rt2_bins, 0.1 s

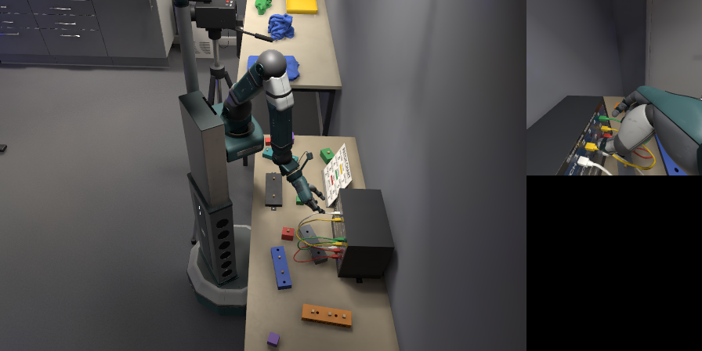R 187 -456 276, 63 -42 -65, -57 -82 -2, 31, tips 15 15 124, 15 79 125, 6 44 74. Base. Camera -476 -1165 1423, 34 60 -73, 88 -48 2

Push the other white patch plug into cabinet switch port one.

0 125 125 132 128 128 128 170 128 128 128 128 128 128 128 128 128 128 128 128
